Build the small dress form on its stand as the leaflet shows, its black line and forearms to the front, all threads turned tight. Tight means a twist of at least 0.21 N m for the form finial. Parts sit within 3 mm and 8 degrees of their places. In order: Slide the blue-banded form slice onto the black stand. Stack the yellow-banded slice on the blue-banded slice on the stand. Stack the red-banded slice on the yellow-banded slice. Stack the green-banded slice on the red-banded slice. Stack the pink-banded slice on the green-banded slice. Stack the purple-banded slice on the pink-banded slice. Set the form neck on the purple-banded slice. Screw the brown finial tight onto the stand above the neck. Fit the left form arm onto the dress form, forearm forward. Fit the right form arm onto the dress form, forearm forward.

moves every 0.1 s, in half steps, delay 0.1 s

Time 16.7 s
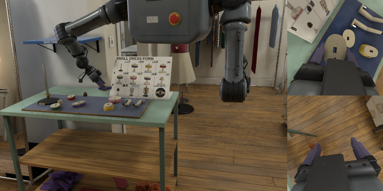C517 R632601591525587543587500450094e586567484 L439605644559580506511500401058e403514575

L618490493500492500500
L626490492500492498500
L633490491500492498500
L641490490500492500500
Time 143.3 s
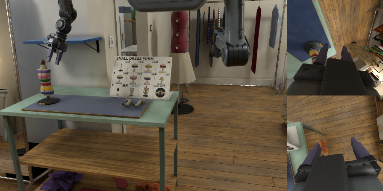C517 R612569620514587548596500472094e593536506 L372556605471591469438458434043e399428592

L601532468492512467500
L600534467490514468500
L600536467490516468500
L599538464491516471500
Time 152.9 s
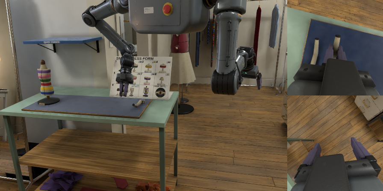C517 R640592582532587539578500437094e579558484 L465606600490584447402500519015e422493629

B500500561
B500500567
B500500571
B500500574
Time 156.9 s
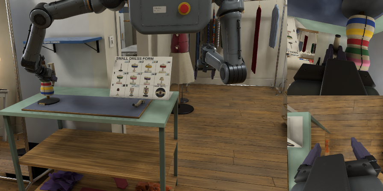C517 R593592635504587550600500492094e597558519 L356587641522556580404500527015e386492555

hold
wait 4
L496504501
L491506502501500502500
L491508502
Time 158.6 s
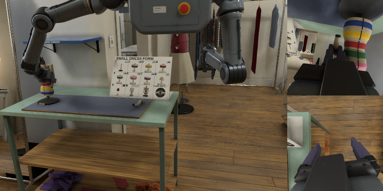C517 R593592635504587550600500492094e597558519 L354590641522556580404500526015e386496555

L501508502
hold
L500500500
hold
hold
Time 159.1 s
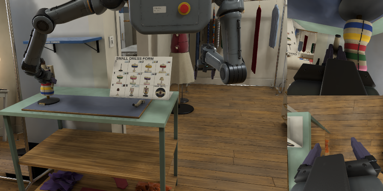C517 R593592635504587550600500492094e597558519 L354591641522556580404500526015e387497555

L500506500
L500510500
L500516500500498500500
L501518502500496500500
L500512503500490500500
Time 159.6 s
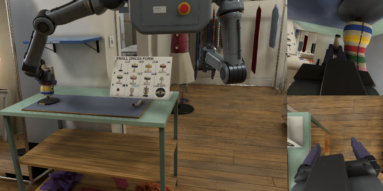C517 R593592635504587550600500492094e597558519 L354593641521556580403500526015e387499555

L500506503500484500500
L501506502500484500500
L503506500499488498512
hold
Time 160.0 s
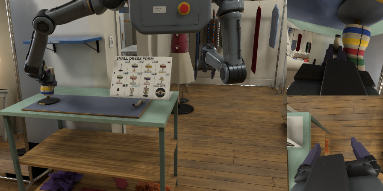C517 R592592635504587550600500492094e597558519 L354594642513555583401499517015e387498555

L500506497497498500500
hold
hold
hold
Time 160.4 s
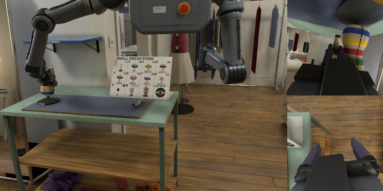C517 R592592635504587550600500492094e597558519 L354595642511555582401499514025e387497555

L501498502
hold
hold
hold
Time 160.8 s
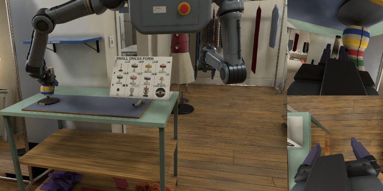C517 R593592635504587550600500492094e597558519 L355595642511556582401500514027e387497555

L499492488
L496482475
L493470455
L493462442
L493468452
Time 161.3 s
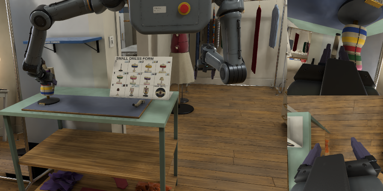C517 R593592635504587550600500492094e597558519 L354591637511556582401500514027e385491554

L497480470
L501490484
hold
L500500500
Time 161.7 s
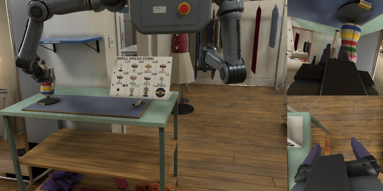C517 R593592635504587550600500492094e597558519 L353586629511556582401500514027e384485554

hold
L503500500500500500514
L509504493493498501500
L521508481481494502500
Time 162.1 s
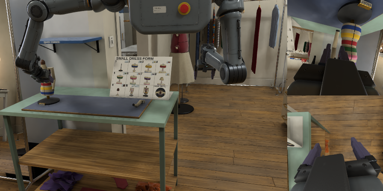C517 R593592635504587550600500492094e597558519 L353586628511556582401500513027e384485554

L543512467466490501500
L564516448451486502500
L578520434443486501500
L587522430439484499500
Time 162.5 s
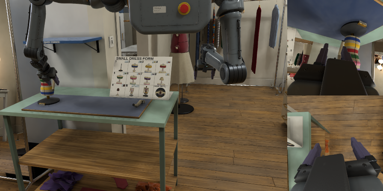C517 R592592635504587550600500492094e597558519 L364589619503578563400500505041e385467560

L590522427440482498500
L590520427442484497500
L592518426445484494500
L591518427449482494500
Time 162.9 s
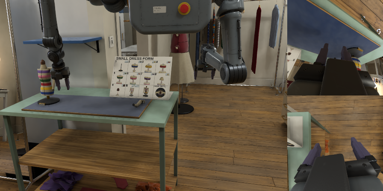C517 R593592635504587550600500492094e597558519 L384594603498597524400500492041e389453566

L592518429451482492500e498524517
L595518429454482490500
L594520432459482489500
L594520432461482489500
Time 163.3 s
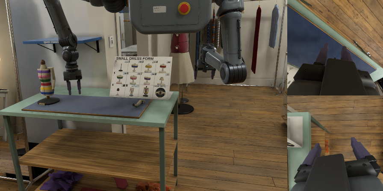C517 R593592636504587550600500492094e597558519 L404598587503599489402501478041e389457569

L596520431464482490500
L594520435467480490500
L592520436470480488500e497634421
L592522436473482488500
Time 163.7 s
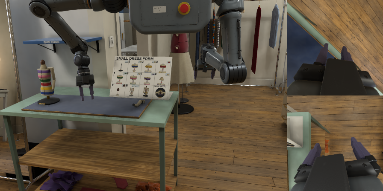C517 R593592635504587550600500492094e597558519 L425602572514593465407500464041e385479560

L590522443480484490500
L581520448484486492500
L556514462488490494500
L534508479494494495500
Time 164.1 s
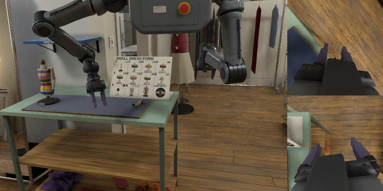C517 R593592635504587550600500492094e597558519 L444607558525585453412501453041e388503548

L514504492
hold
L500500500
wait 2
B500500494
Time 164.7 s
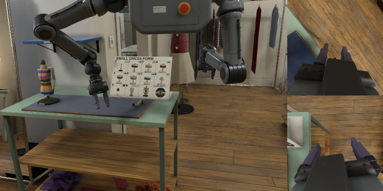C517 R593592635504587550600500492094e597558519 L446607557527584453412501452041e389504547

B500500483
B500500472
B500500461
B500500451
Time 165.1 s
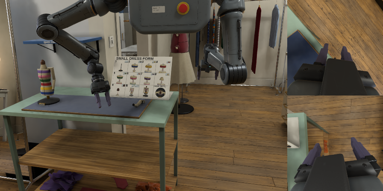C517 R599592631507587549599500486094e596558516 L447607562524584451409501458041e389504554

B500500443
B500500436
B500500430
B500500426
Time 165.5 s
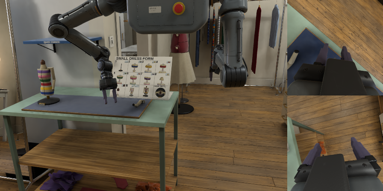C517 R618592614518587547594500465094e591558501 L456607579513584447402501478041e398504585

B500500425
B500500425
B500500427
B500500430
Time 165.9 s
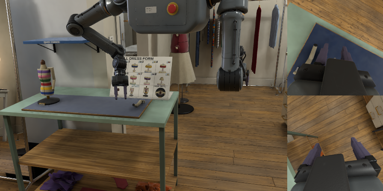C517 R633592594527587542585500447094e584558491 L467607593502584446400501498041e410504607

B500500435
B500500442
B500500450
B500500460
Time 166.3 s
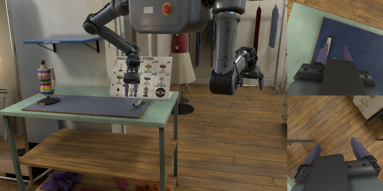C517 R644592573534587536573500431094e575558481 L480607604491584446402501518041e428504630

B500500471
B500500482
B500500492
hold
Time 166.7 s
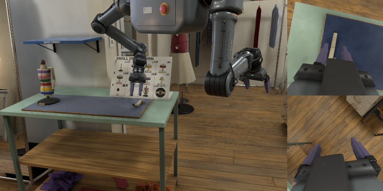C517 R647592563537587533567500426094e570558476 L486607607487584447403501526041e438504639

hold
L500506498
L501514494
L500526490
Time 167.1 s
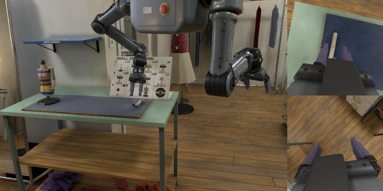C517 R646592563537587533567500426094e570558476 L486608607487584447403501525041e438504639

L498536486
L499540482
L499542480
L497540481
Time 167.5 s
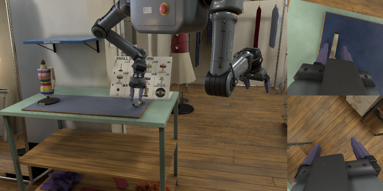C517 R647592563537587533567500426094e570558476 L486618603487584447403501525041e439513635

L495536481500502500460
L496526485500500500460
L499516492500500500460
L498506498
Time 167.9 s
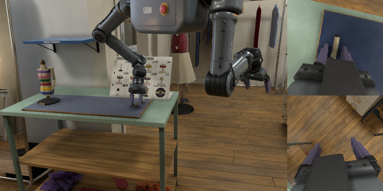C517 R647592563537587533567500426094e570558476 L485623600487584447403501526041e439517632

L500500500500500500460
hold
L500500500
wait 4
L500478500
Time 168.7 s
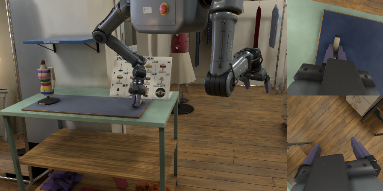C517 R647592563537587533567500426094e570558476 L485624600487584447403501526015e439517632

L500452500
L500424502
L498412500
L498442500
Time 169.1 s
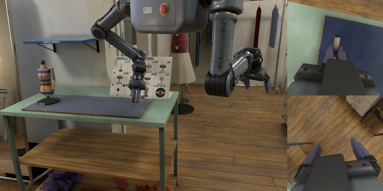C517 R647592563537587533567500426094e570558476 L485614600487584447403501526015e437509636

L500480498
hold
hold
hold
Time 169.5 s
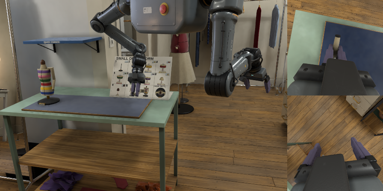C517 R647592563537587533567500426094e570558476 L485606599487584447403501526015e437502639

B500500505
B500500515
B500500527
B500500538
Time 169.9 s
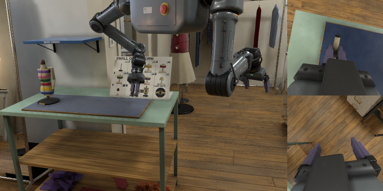C517 R646592566537587534568500427094e571558477 L484606599488584447403501524015e435502637

B500500548
B501501557
B501501563
L499500502 B500500568
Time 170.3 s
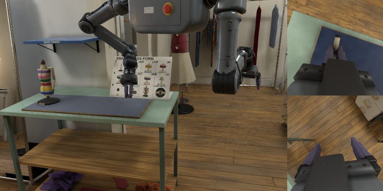C517 R639592585530587540580500440094e581558486 L473606590497584445400501507015e416502617

B500500573
B500500576
B500501577
B500501575
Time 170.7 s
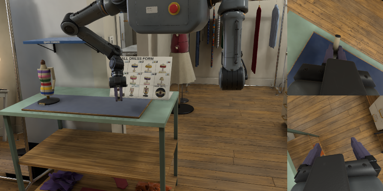C517 R626592606522587545590500457094e588558496 L462606578508584446401501487015e403502597

B500500572
B500500568
B500500563
B500500556
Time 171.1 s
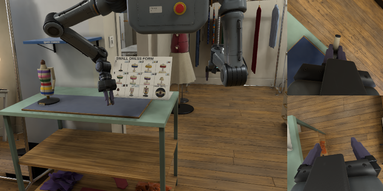C517 R604592628510587549598499480094e595558513 L453606560521584450407502463015e390502560

B500500547
B500501537
B500501526
B500500516
